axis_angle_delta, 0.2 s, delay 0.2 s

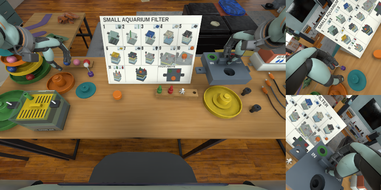R 432 -281 249, 0 0 -100, 100 3 0, 7, tips 12 29 104, 19 49 105, 6 49 105. L 431 259 232, 0 1 -100, -96 29 0, 24, tips 13 -21 105, 20 -58 105, 5 -58 105. Base. Head 0 54. Camera 107 -10 543, 54 1 -84, 0 -100 -1

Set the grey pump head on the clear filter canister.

right position: -0.1 0.7 0.3; rotation: -0.99 -0.08 0.09 0.4; gripper: 0.0; thumb: 0.1 1.7 -0.7; index: -0.1 -0.8 -0.3; middle: -0.1 -0.8 -0.4
left position: -0.1 0.7 -0.1; rotation: -0.99 -0.10 0.09 0.4; thumb: 0.0 0.0 0.0; index: 0.0 0.0 0.0; middle: 0.0 0.0 0.0
base: -1.3 7.4 0.0
head: -0.1 -0.1
